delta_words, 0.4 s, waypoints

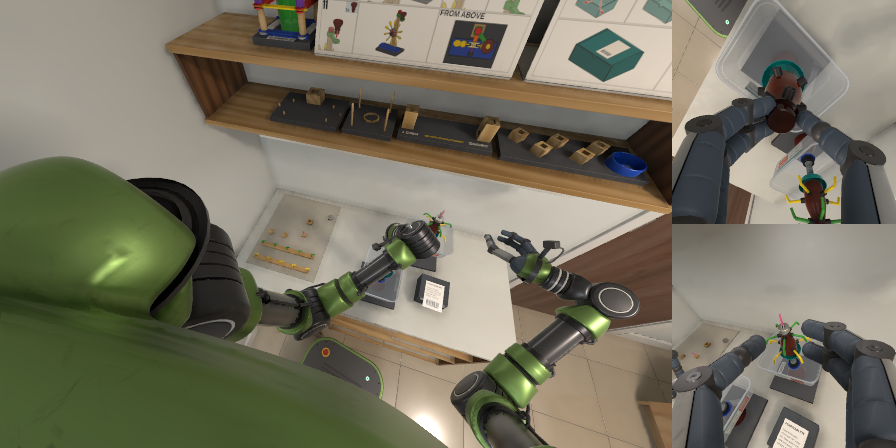R 466 564 323, -19 34 92, 98 12 16, 32, tips 0 -25 145, 12 24 147, -12 24 147. L 187 710 338, 1 100 -2, -30 2 96, 18, tips 0 20 146, 12 -16 146, -12 -15 146. Base. Camera 1019, 0 83 55, 100 0 0

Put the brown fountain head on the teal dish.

R right 0 tipaway 0 open 1t500500500i500500500m500500500 L left 1 down 2 tipaway 0 close 15t500469484i500523490m500521490 B500500500
